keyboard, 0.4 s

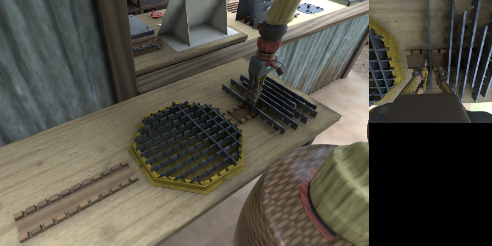R 293 592 770, 0 100 0, 81 0 58, 18. Base. Camera 662, 2 69 72, 100 -3 0

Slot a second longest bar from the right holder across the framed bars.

> f15
